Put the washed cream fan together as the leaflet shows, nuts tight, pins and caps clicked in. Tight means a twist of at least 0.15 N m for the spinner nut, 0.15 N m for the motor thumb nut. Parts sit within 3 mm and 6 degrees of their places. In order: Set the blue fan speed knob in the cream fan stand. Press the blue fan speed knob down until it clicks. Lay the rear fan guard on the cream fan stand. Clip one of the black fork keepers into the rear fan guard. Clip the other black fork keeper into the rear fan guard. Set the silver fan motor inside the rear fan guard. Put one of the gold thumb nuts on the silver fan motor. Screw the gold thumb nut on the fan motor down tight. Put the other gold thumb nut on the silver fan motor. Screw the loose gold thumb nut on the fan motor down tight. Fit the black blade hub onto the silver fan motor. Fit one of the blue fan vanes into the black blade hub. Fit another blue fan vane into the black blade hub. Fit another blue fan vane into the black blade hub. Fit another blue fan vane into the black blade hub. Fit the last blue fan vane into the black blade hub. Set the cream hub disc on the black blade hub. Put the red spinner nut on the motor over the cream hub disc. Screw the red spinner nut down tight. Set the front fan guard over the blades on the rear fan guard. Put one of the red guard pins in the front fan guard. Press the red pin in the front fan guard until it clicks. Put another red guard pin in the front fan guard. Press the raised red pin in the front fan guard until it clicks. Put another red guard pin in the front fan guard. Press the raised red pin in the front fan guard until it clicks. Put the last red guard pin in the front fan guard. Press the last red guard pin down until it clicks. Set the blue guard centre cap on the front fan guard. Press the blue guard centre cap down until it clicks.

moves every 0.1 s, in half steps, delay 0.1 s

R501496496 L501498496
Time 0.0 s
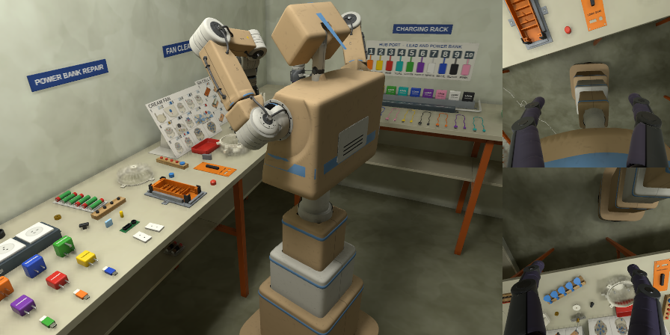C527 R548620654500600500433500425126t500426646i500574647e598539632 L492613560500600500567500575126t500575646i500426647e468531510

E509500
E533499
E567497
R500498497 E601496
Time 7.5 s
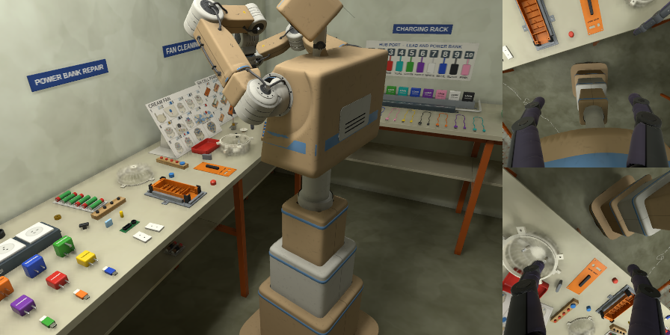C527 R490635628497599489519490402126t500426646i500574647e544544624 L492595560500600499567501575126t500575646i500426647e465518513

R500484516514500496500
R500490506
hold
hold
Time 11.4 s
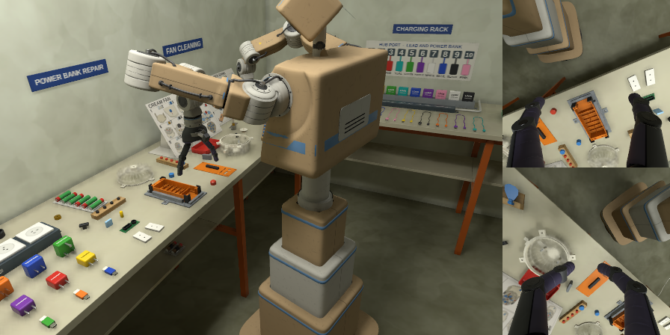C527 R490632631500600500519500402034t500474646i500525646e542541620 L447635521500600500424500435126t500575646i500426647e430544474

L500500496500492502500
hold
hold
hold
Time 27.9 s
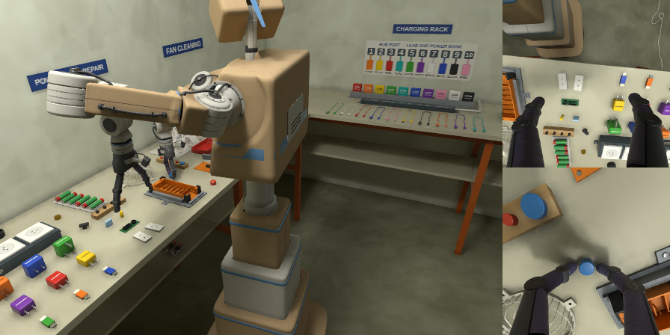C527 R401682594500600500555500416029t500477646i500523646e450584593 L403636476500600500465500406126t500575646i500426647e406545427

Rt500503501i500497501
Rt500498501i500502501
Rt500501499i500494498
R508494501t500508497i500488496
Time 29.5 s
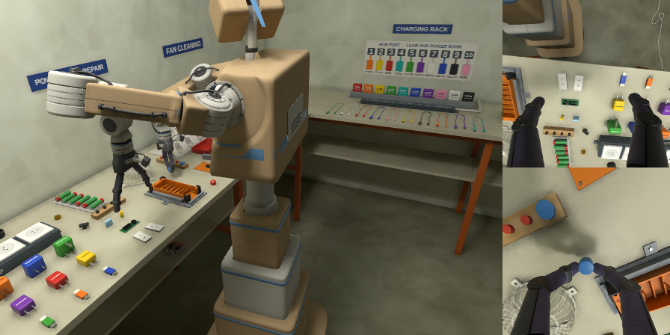C527 R401674594500600500555500416017t500482646i500516646e450578598 L403636476500600500465500406126t500575646i500426647e406545427

Rt500510496i500485494
hold
hold
R525492524500508500500i500484494
R547484552500516500500t500511496
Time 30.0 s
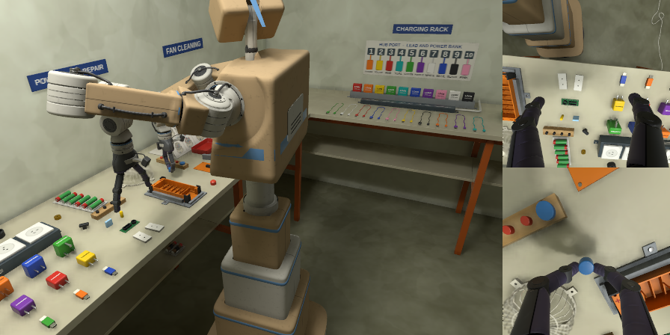C527 R401674594500600500554500416017t500483645i500516646e450577599 L403636476500600500465500406126t500575646i500426647e406545427

R566478579498524499500i500482493
R578474594498530499500
R586472601498534499500
R586472601500532500500
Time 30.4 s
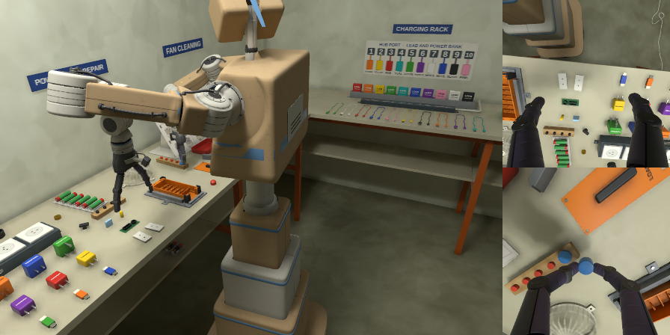C527 R412670608500600500540500409017t500482645i500516646e458573620 L403636476500600500465500406126t500575646i500426647e406545427

R589472604500534500500e579476590
R586472601499534497500
R587472604499534497500
R584472600499532497500
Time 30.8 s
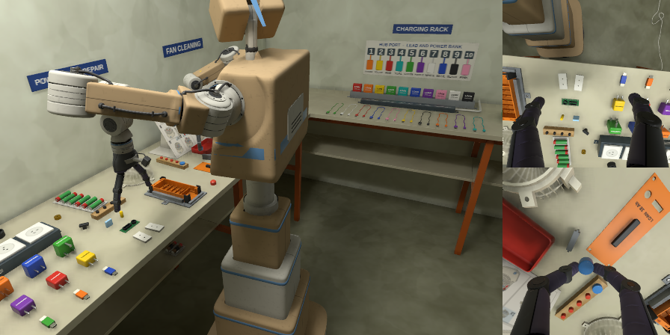C527 R432664632500600500514500401017t500482645i500516646e476568640 L403636476500600500465500406126t500575646i500426647e406545427

R584472600500532500500
R585472603500534500500
R583474598501532498500
R578474594501532498500
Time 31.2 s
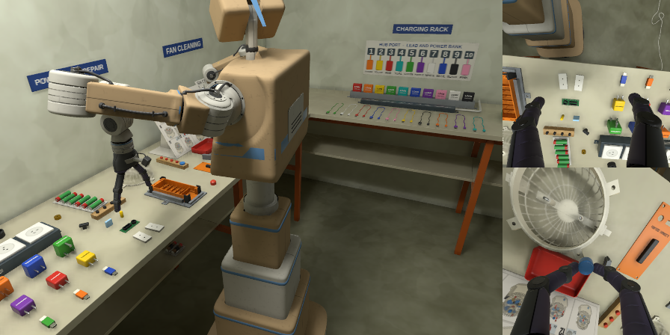C527 R449659653499600499491499400017t500482645i500516646e496565651 L403636476500600500465500406126t500575646i500426647e405545427

R565478576501526498500
R548482555501518498500
R527488530503510499500
R510494508
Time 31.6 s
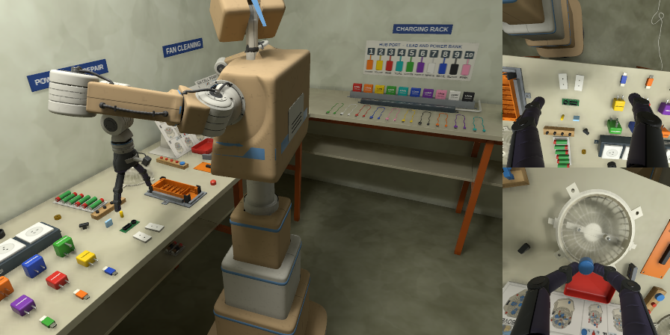C527 R461656668500600499474499403017t500482645i500516646e508564654 L403636477500600500465500406126t500575646i500426647e405545427

hold
R501496496500500500500
hold
hold
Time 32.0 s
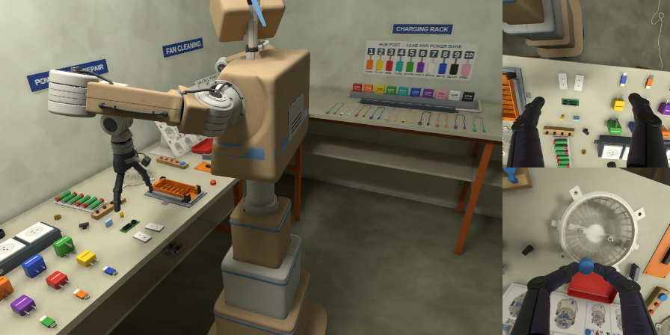C527 R462655669500600499473499404017t500482645i500516646e509564654 L403636476500600500465500406126t500575646i500426647e405545427

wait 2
R500496496
R496496494
R496496494
hold
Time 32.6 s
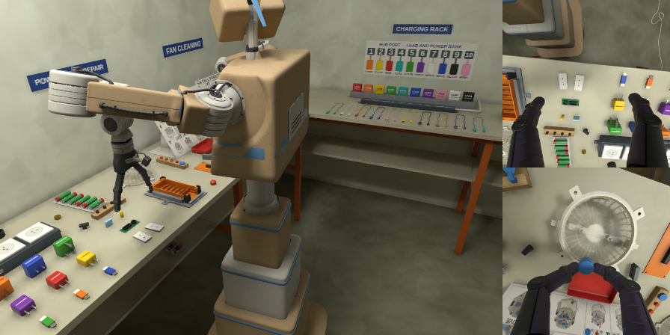C527 R461655669500600499473499404017t500482645i500516646e508564654 L403636477500600500465500406126t500575646i500426647e405545427

hold
hold
B497496496
B489487488
B480478478
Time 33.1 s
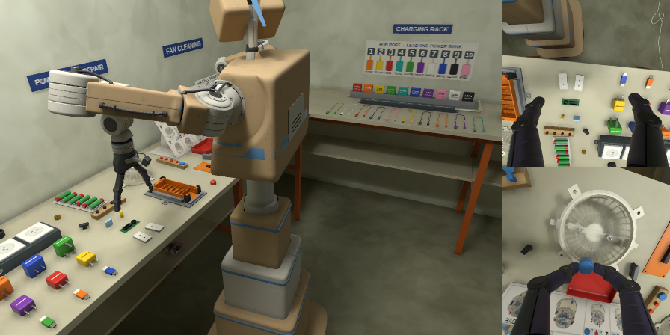C527 R462655669500600500473500404017t500482645i500516646e509564655 L403636477500600500465500406126t500575646i500426647e406545428

B474471471
B470466466
B470465466
B472468469
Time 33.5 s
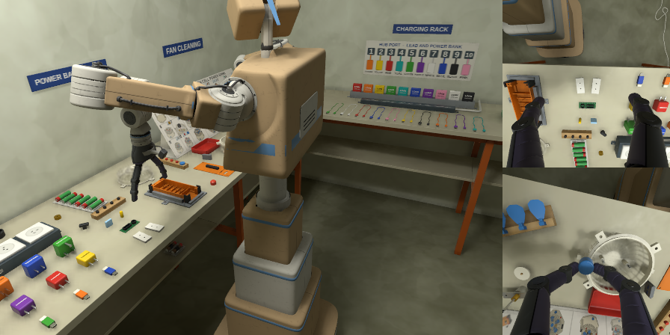C527 R484655677500600500467500406017t500482645i500516646e534564661 L413636489500600500459500409126t500575646i500426647e413545442

B476473474
B485482483
B494492493
B498494501
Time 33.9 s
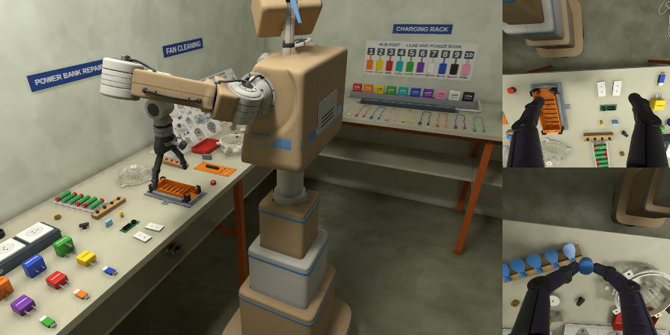C527 R513656686499600499459499409017t500482645i500516646e556564664 L426636505499600500451500413126t500575646i500426647e420545455

B498488506
B497480510
B497472513
B496465516
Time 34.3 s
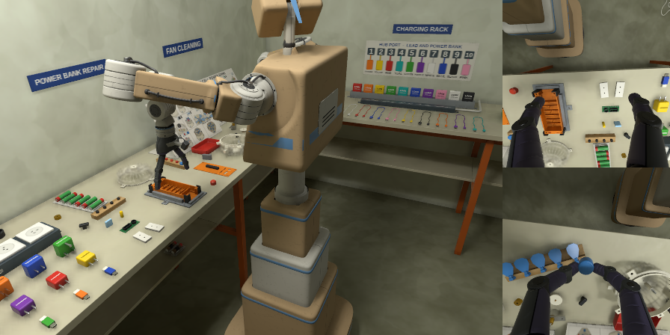C527 R513655689500600500460500408017t500482645i500516646e558564669 L428636507500600500452500412126t500575646i500426647e425545459

B495459519
B494452522
B494446524
B493444525
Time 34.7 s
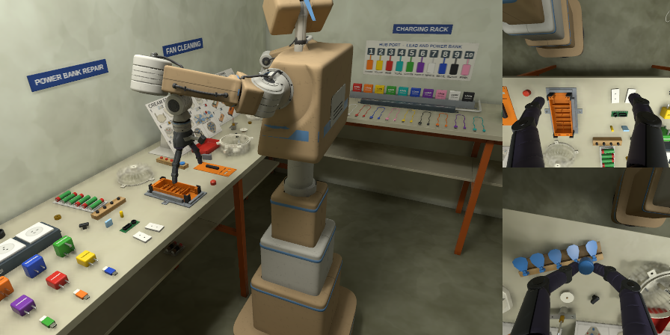C527 R515655702500600500465500406017t500482645i500516646e561564684 L440636516500600500457500410126t500575646i500426647e438545467

B493440527
B493438528
B493437528
B492437528
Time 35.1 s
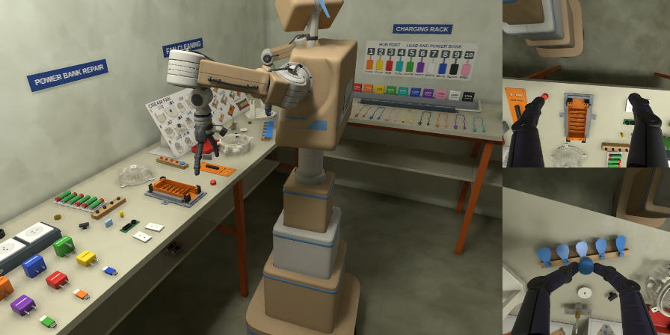C527 R516655721500600499472500404017t500482645i500516646e563564706 L456636530500600500464500407126t500575646i500426647e457545480

B492440527
B493442526
B493443525
B494449522
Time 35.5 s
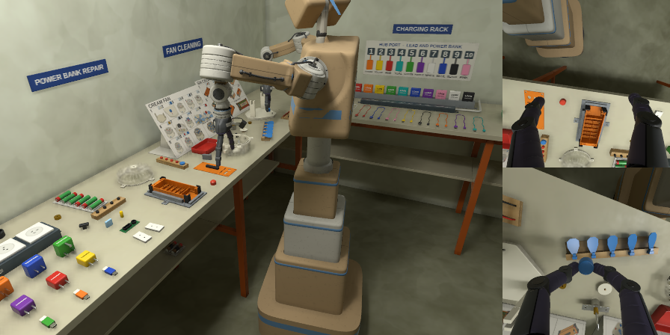C527 R515655740500600500480500402017t500482645i500516646e563564730 L471636545500600500472500404126t500575646i500426647e476545496

B494452521
B495459518
B496467515
B497474512
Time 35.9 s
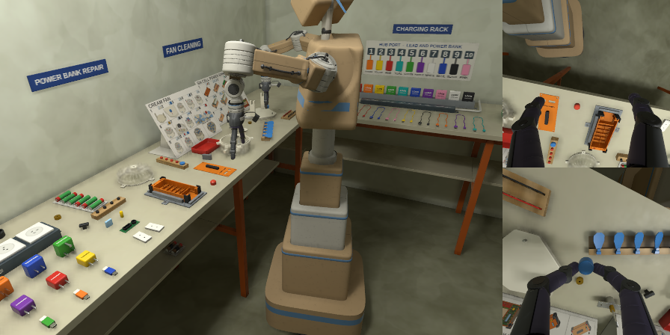C527 R514656756500600499486499401017t500482645i500516646e562564747 L481636558500600500478500403126t500575646i500426647e490545509

B498482508
B498490504
hold
hold
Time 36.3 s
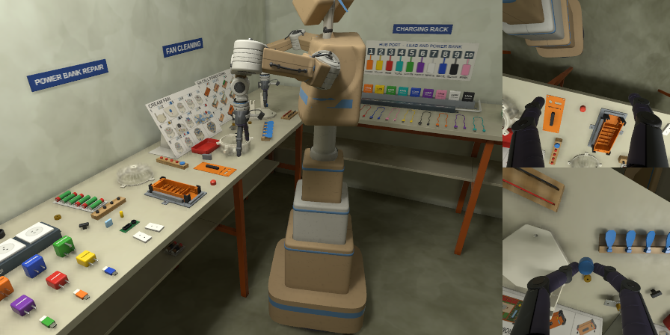C527 R513655761500600499488499401017t500482645i500516646e562564755 L485636563500600500480500402126t500575646i500426647e495545514

hold
hold
hold
hold
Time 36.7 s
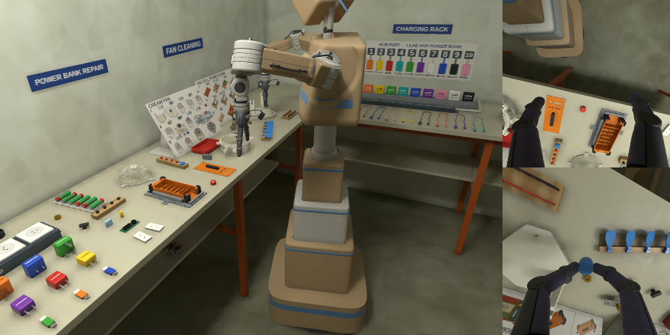C527 R513655761500600500488500401017t500482645i500516646e562564755 L485636563500600500480500402126t500575646i500426647e495545515

hold
hold
R508508518500506500500
R517522542500512500500
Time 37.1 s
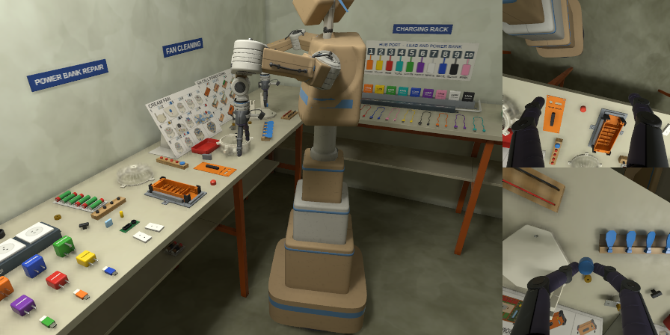C527 R513656762500600499488499401017t500482645i500516646e562564755 L485636563500600500480500402126t500575646i500426647e495545515

R527536566500518500500
R531544582502522501500
R534546590502526501500
R531544587502524501500
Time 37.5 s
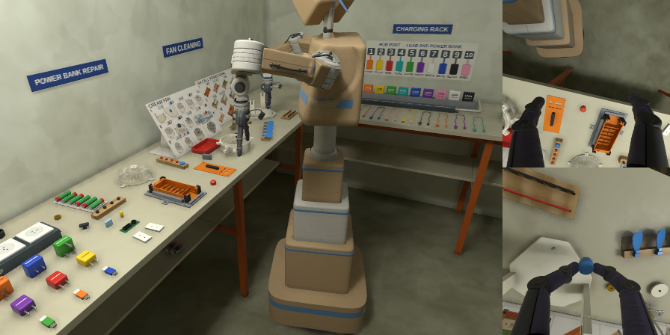C527 R518663774500600499477499403017t500482645i500516646e561568755 L485636563500600500480500402126t500575646i500426647e495545515

R527536570502520501500
R518524549503514502500
R510512527
hold
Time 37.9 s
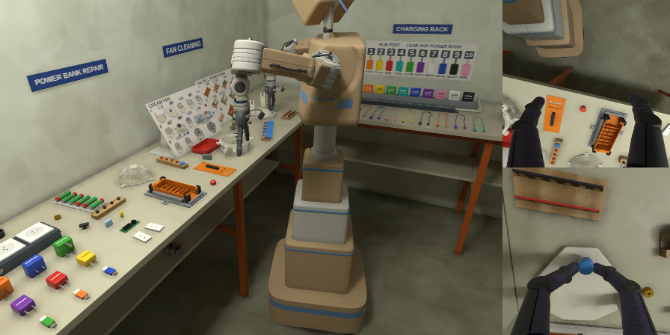C527 R523672791500600499462499407017t500482645i500516646e555576751 L485636563500600500480500402126t500575646i500426647e495545515

hold
hold
R500488500
R496484502501502498500
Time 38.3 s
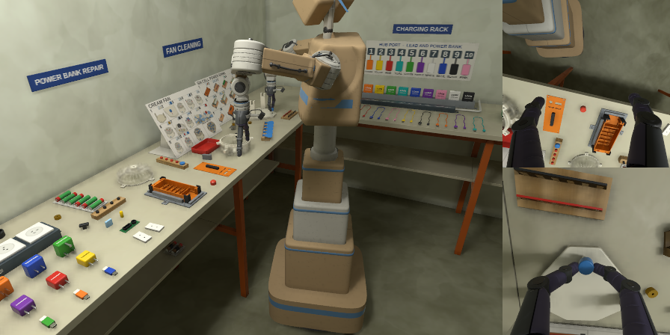C527 R523672791500600500462500407017t500482645i500516646e554577751 L485636563500600500480500402126t500575646i500426647e495545515

R493492505
R490504506
R494504503
hold
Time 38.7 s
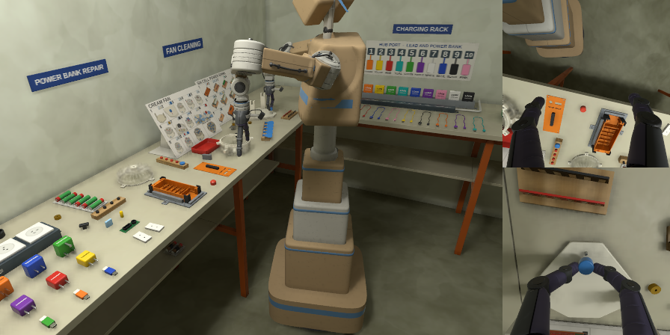C527 R521672793501600500461500408017t500482645i500516646e548580747 L485636563500600500480500402126t500575646i500426647e495545515

R505496496502500501500
hold
R503496495
R504498493
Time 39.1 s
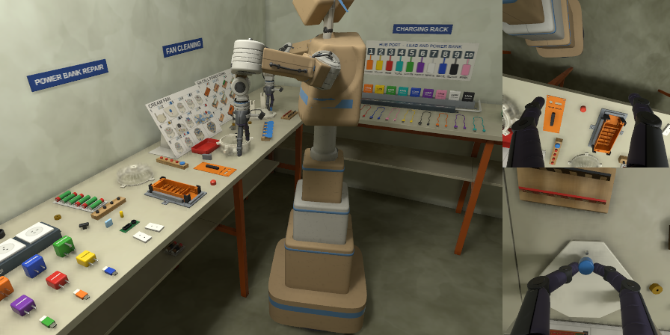C527 R521672793500600501461501408017t500482645i500516646e548581747 L485636563500600500480500402126t500575646i500426647e495545515

R515502490
R526506487
R520504489
hold
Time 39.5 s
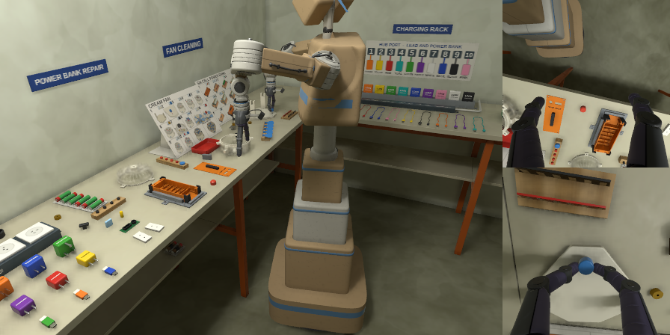C527 R524673792500600501461501408017t500482645i500516646e552579749 L485636563500600500480500402126t500575646i500426647e495545515

R503496495497498501500
hold
R502494497500500500500
hold
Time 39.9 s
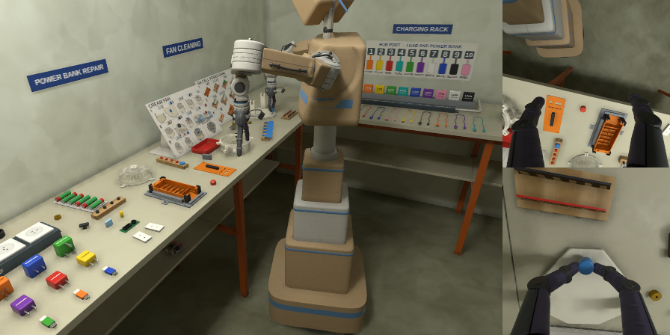C527 R524674792500600500462500407017t500482645i500516646e552579750 L485636563500600500480500402126t500575646i500426647e495545515

R503496495
hold
hold
R505496496
hold
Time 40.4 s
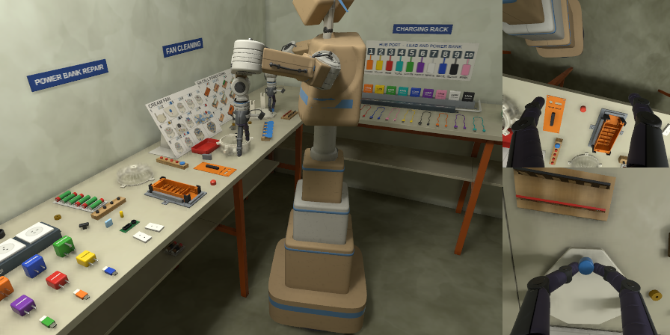C527 R524674792500600500462500408017t500482645i500516646e552579750 L485636563500600500480500402126t500575646i500426647e495545515

R505498496
hold
R503500495
R503500495
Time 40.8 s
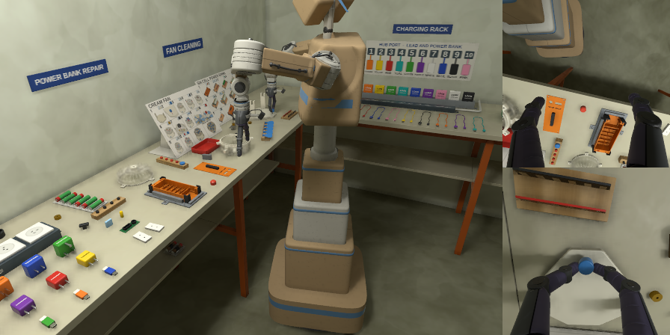C527 R524674792500600500462500408017t500482645i500516646e553579750 L485636563500600500480500402126t500575646i500426647e495545515

R502502497
R502504497
R503504495
R505504496
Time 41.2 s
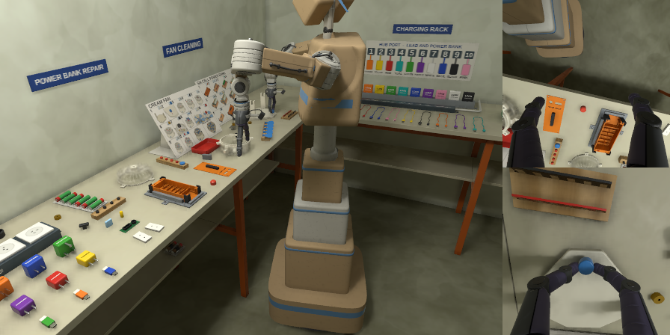C527 R524675792500600500462500408017t500482645i500516646e552581749 L485636563500600500480500402126t500575646i500426647e495545515

R503496495
R502494497
hold
hold
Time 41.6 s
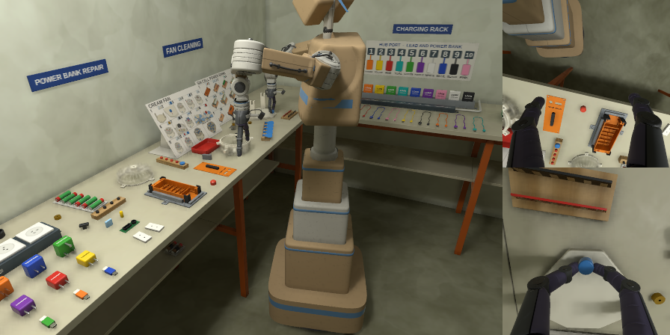C527 R524676792500600500462500408017t500482646i500516646e552581749 L485636563500600500480500402126t500575646i500426647e495545515

hold
hold
hold
R505498496
R505500496
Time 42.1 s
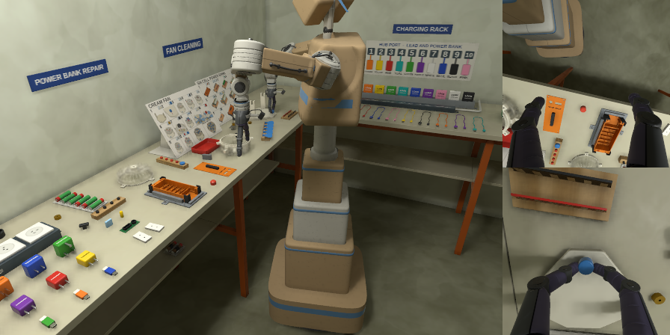C527 R524676792500600500462500408017t500482646i500516646e552581749 L485636563500600500480500402126t500575646i500426647e495545515

R505502496
R503504495
hold
hold
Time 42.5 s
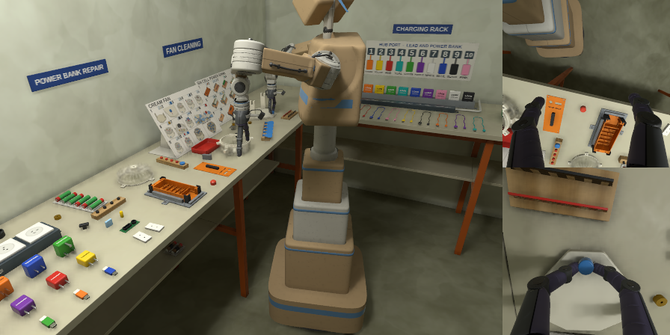C527 R524677792500600500462500408017t500482646i500516646e552582748 L485636563500600500480500402126t500575646i500426647e495545515

hold
R505496496t500508497i500488495
Rt500502499i500496499
Rt500499500i500501500
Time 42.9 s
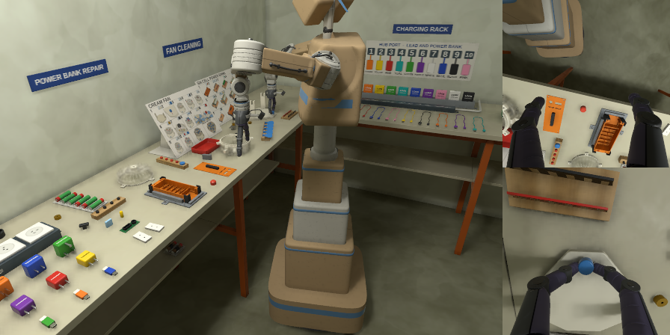C527 R524677792500600500462500408017t500482646i500516646e551582748 L485636563500600500480500402126t500575646i500426647e495545515

Rt500497500i500503500
Rt500495500i500506500
Rt500494500i500506500
Rt500496500
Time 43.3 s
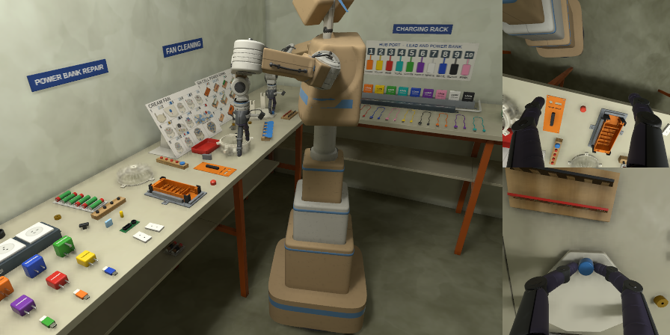C527 R524677792500600500462500408025t500478646i500520646e551582748 L485636563500600500480500402126t500575646i500426647e495545515

hold
hold
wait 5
R503494495
R503486495
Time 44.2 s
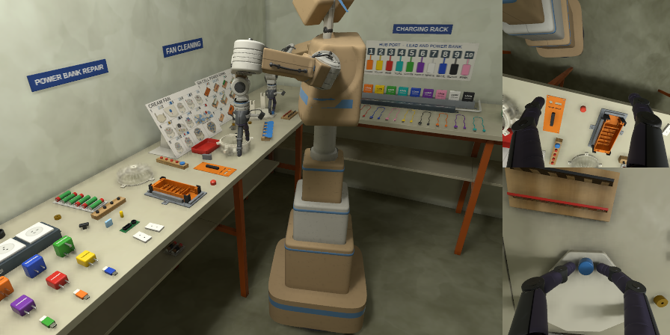C527 R524677792500600500462500408032t500475646i500524646e551582748 L485636563500600500480500402126t500575646i500426647e495545515

R502478497
R502474497
R505478496t500504500i500496500
R507484492
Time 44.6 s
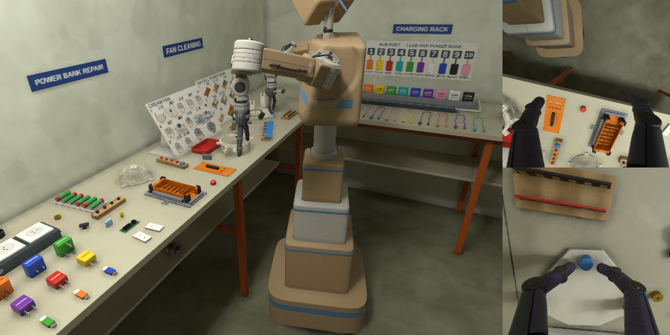C527 R524674792500600500462500408032t500475646i500524646e553580750 L485636563500600500480500402126t500575646i500426647e495545515

Rt500504500
R506496494t500504500i500496500
Rt500504500i500496500
Rt500504500i500496500
